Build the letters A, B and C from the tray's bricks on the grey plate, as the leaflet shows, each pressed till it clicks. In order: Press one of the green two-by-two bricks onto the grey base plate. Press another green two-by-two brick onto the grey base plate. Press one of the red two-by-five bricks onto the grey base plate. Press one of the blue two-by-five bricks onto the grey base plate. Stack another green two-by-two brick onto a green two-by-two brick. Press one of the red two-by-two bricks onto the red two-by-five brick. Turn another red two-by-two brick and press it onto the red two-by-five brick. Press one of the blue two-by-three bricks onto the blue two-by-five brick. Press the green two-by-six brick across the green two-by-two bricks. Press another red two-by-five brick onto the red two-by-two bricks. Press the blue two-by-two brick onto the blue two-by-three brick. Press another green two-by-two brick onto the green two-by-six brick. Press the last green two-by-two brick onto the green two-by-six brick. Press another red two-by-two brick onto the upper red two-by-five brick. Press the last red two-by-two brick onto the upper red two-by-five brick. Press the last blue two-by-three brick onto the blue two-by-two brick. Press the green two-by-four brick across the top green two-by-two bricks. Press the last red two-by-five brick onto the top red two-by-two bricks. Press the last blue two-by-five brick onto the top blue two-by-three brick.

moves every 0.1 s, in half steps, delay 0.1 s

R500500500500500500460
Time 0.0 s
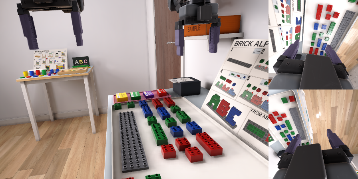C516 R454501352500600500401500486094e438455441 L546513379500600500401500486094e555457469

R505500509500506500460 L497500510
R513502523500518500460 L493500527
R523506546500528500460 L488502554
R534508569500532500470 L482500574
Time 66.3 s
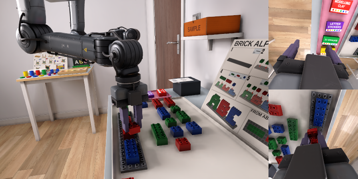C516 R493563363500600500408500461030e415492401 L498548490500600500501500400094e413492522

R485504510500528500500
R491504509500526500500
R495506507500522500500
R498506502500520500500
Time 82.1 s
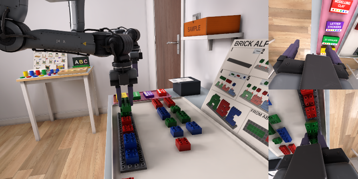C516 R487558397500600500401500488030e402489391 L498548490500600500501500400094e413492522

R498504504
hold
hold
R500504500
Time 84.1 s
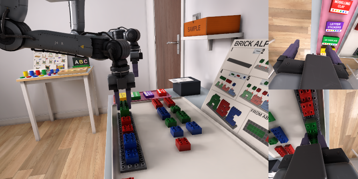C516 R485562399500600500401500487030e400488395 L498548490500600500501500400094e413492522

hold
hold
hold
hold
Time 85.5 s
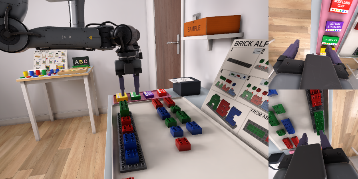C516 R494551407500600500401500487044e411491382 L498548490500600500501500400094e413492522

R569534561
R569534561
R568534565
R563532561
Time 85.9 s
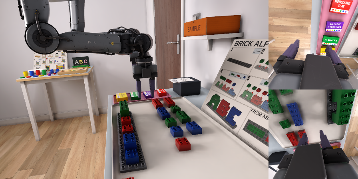C516 R510559421499600500401499487044e428493395 L498548490500600500501500400094e413492522

R547530543
R527526523500498498500
R509516509
hold
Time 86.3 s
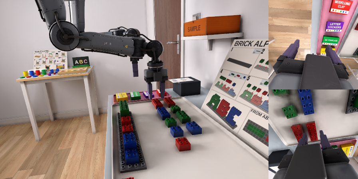C516 R521565431500600500401500487044e439492405 L498548490500600500501500400094e413492522

hold
hold
hold
hold
R500518500
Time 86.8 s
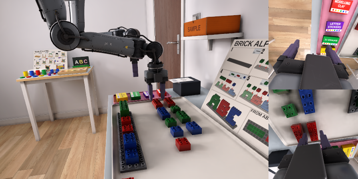C516 R521566431500600500401500486044e439491406 L498548490500600500501500400094e413492522

R500536500
R500532500
R500520500
hold
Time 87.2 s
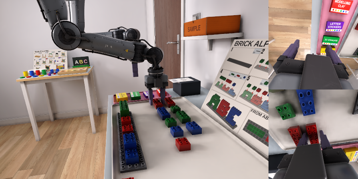C516 R521572431500600500401500486044e440491409 L498548490500600500501500400094e413492522

hold
R502500500500502500472
hold
hold
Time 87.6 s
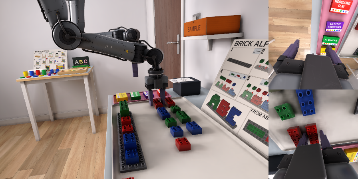C516 R521573431500600500401500487044e440491409 L498548490500600500501500400094e413492522

hold
hold
hold
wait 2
R497482492
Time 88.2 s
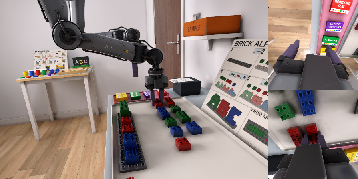C516 R521573431500600500401500487030e440491409 L498548490500600500501500400094e413492522

R492464483
R475460459
R460460434
R453466419
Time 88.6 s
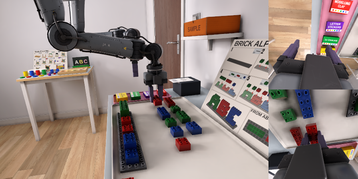C516 R518566427500600500401500487030e436492404 L498548490500600500501500400094e413492522

R454474415
R454476413
R452476413
R452478413
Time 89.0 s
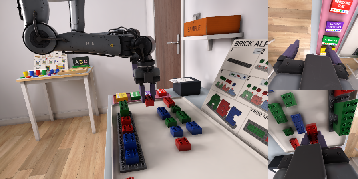C516 R508559408500600500401500487030e422493394 L498548490500600500501500400094e413492522

R452476415
R454476417
R454480415
R455496419
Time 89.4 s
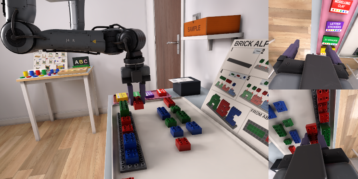C516 R497554389500600500401500487030e410491391 L498548490500600500501500400094e413492522

R460516428
R475532455
R490538481
R500524496
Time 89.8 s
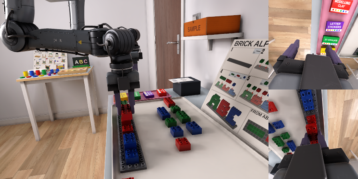C516 R489556374500600500401500487030e405490400 L498548490500600500501500400094e413492522

hold
hold
R500500502
hold
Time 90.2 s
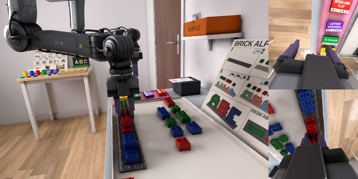C516 R489559373500600500401500487030e406490402 L498548490500600500501500400094e413492522

hold
R500506500
R500510500
R498506502500502500500
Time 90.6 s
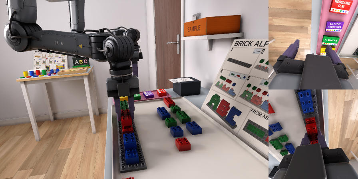C516 R489560373500600500401500487030e406490402 L498548490500600500501500400094e413492522

R496504502
R500504504
R506504503
R504506502
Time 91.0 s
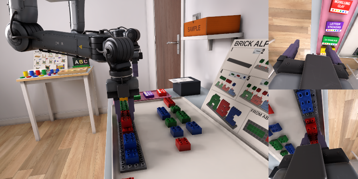C516 R489561373500600500401500488030e406490403 L498548490500600500501500400094e413492522

R500510500
R496518502
R494526503
R494522503
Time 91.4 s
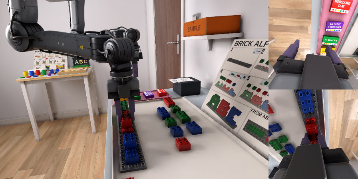C516 R489561373500600500401500488030e407490403 L498548490500600500501500400094e413492522

R494522503
hold
hold
R496512502
R500502500500500502514
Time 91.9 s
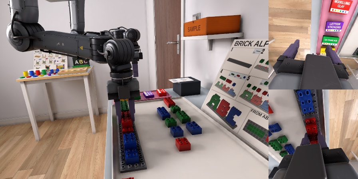C516 R489562373500600500401500487030e407490403 L498548490500600500501500400094e413492522

R500500500
hold
hold
hold
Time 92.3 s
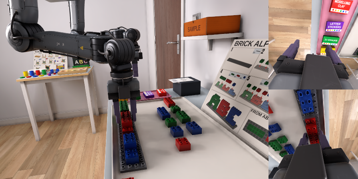C516 R489562373500600500401500487040e407490402 L498548490500600500501500400094e413492522

hold
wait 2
R500482500
R500462500
R502436498
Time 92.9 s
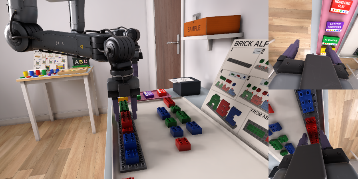C516 R489560374499600500401499487044e407490401 L498548490500600500501500400094e413492522

R512424499
R542454493
R576496492
R592522492
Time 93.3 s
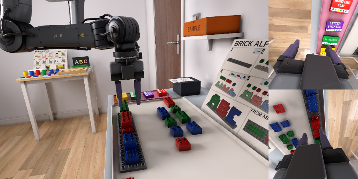C516 R495548372500600500401499487044e407490391 L497548490500600500501500400094e413492522

R591532490
R589534488
R589534488500498498500
R583540491
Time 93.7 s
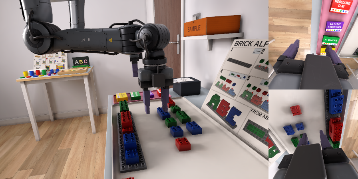C516 R516555370499600500401499487044e428493391 L498548490500600500501500400094e413492522

R572546494
R544546495
R516538498
R498524500
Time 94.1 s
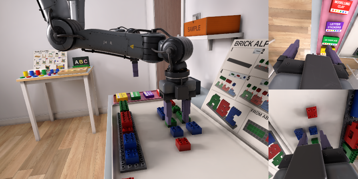C516 R529563369500600500401500487044e445492394 L498548490500600500501500400094e413492522

hold
hold
hold
R500518500
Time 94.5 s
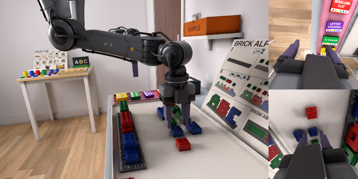C516 R528566369500600500401500487044e446491395 L498548490500600500501500400094e413492522

R502534500
R502530500
R500520500500498500500
hold
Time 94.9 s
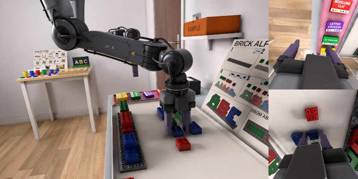C516 R529572369500600500401500486044e448491396 L498548490500600500501500400094e413492522

R500502500
R500500500500500500472
R500500500
hold
hold
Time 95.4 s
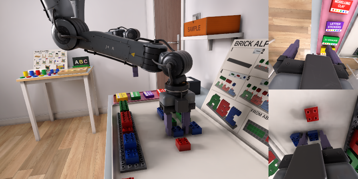C516 R529573369500600500401500486040e448491396 L498548490500600500501500400094e413492522

hold
hold
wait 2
R489484495
R474468487
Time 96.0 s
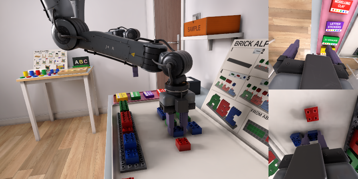C516 R528572368500600500401500486030e448491396 L498548490500600500501500400094e413492522

R445464474500502500500
R422464465
R409466458
R407468458
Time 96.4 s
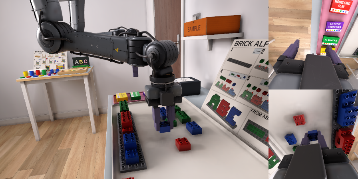C516 R515564362500600500401500487030e436493395 L498548490500600500501500400094e413492522

R407470458
R411474460
R434492469
R460510480
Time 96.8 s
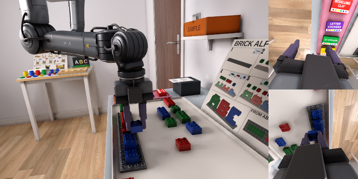C516 R495558353500600500401500487030e420493398 L498548490500600500501500400094e413492522

R483512492
hold
R500500498
R500500498
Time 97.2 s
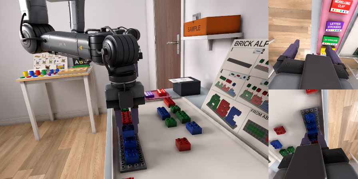C516 R491560352500600500401500487030e418492401 L498548490500600500501500400094e413492522

hold
R502504500
R502508498
R498506500
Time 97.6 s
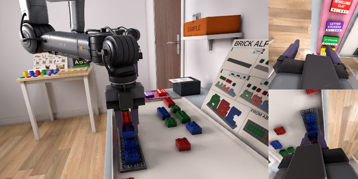C516 R491560351500600500401500487030e418492401 L498548490500600500501500400094e413492522

R496502502
R502502502
R508504499
R506504499
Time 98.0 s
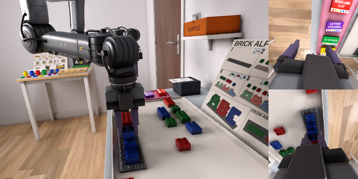C516 R492561351500600500401500487030e419492401 L498548490500600500501500400094e413492522

R498506500
R496512502
R494520503
R494520503
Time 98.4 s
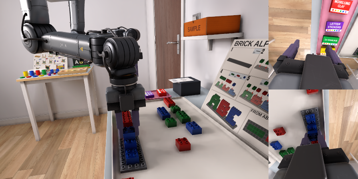C516 R492561351500600500401500487030e419492401 L498548490500600500501500400094e413492522

hold
R494516503500502500500
hold
R494514503
R498508502
R500502500500500500514
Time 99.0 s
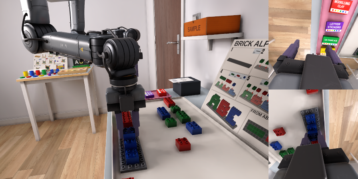C516 R492562351500600500401500487030e419492402 L498548490500600500501500400094e413492522

R500500500
hold
hold
hold
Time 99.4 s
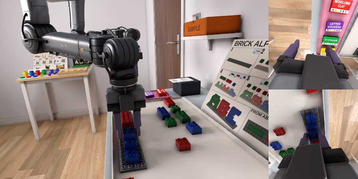C516 R492562351500600500401500487044e419492401 L498548490500600500501500400094e413492522

hold
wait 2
R500482500
R500462500
R502438500
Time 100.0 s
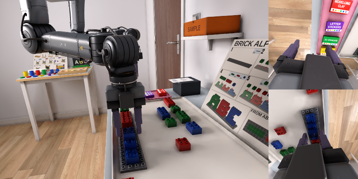C516 R492559351500600500401500487044e419492401 L498548490500600500501500400094e413492522

R507424505
R529448527500498500500
R554486550
R568510565502498502500
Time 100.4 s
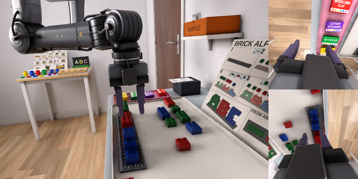C516 R496547355500600500401500486044e415492394 L498548490500600500501500400094e413492522

R570520565
R567522563500498500500
R568524565
R568524565
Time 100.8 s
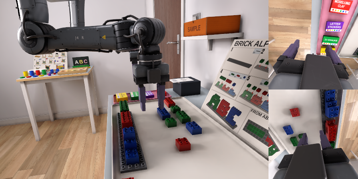C516 R512551370499600500401499485044e424493390 L498548490500600500501500400094e413492522

R567524563500498498500
R556540552
R541554540
R521552524502498500500
